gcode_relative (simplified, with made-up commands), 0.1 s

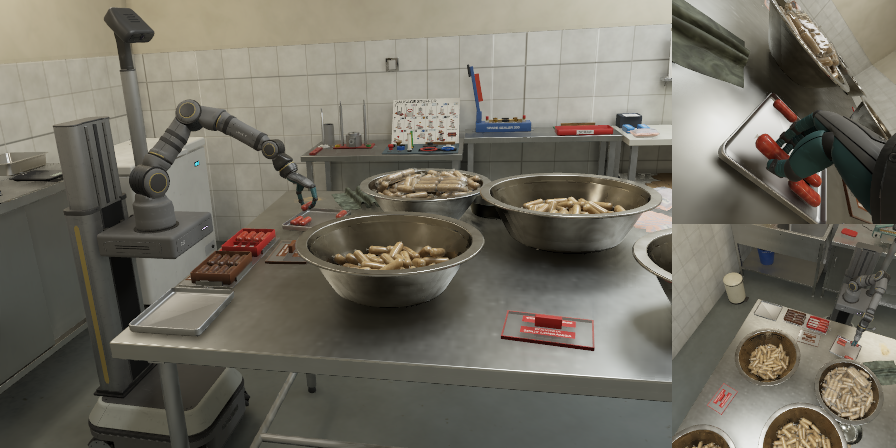R 564 118 906, 1 0 -100, 98 -22 1, 18, tips 13 24 104, 18 54 106, 3 55 105. Base. Camera 1143 -1673 1433, -25 92 -30, 97 24 -6

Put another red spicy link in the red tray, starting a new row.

G91 G1 X0.7 Y-24.8 Z3.4 A0.0 B0.0 C1.2 S2.5
